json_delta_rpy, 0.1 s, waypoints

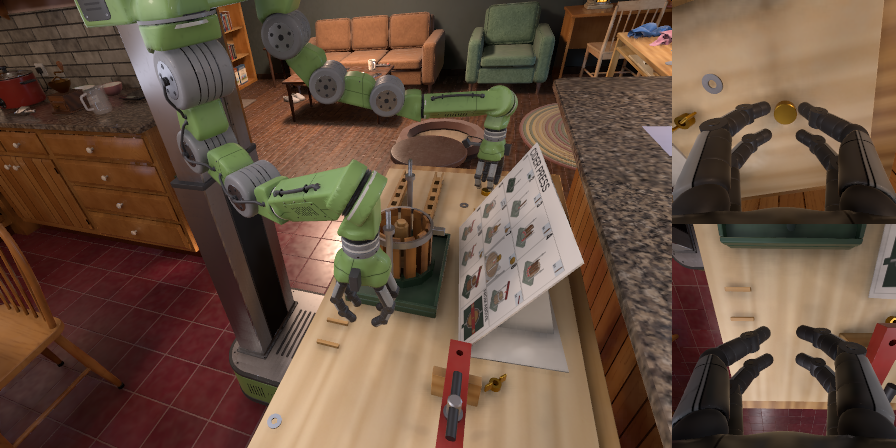R 452 -366 144, -1 0 -100, 100 4 -1, 28, tips 18 -22 146, 18 22 147, -18 22 146, -18 -21 147. L 645 303 53, 0 0 -100, 26 96 0, 30, tips 18 23 147, 18 -23 146, -18 -22 146, -18 23 147. Base. Camera 612 -793 668, -34 74 -58, 93 35 -11

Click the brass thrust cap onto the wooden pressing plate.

{"right": {"position": {"x": 0.2, "y": -0.1, "z": 0.0}, "grip": 0.23, "thumb": {"thumb_x": 0.0, "thumb_y": 0.3, "thumb_z": -0.5}, "index": {"index_x": 0.0, "index_y": 0.5, "index_z": -0.4}, "middle": {"middle_x": 0.0, "middle_y": -0.9, "middle_z": -0.6}, "ring": {"ring_x": 0.0, "ring_y": 0.5, "ring_z": -0.6}}, "left": {"position": {"x": 0.9, "y": 0.0, "z": -22.7}, "rotation": {"roll": 0.0, "pitch": -0.2, "yaw": 0.5}, "thumb": {"thumb_x": 0.0, "thumb_y": 0.2, "thumb_z": 0.1}, "index": {"index_x": 0.0, "index_y": -0.3, "index_z": 0.1}, "middle": {"middle_x": 0.0, "middle_y": -0.3, "middle_z": 0.1}, "ring": {"ring_x": 0.0, "ring_y": 0.6, "ring_z": -0.3}}, "base": {"forward": 0.4, "left": 0.5, "turn_left": 0.0}}
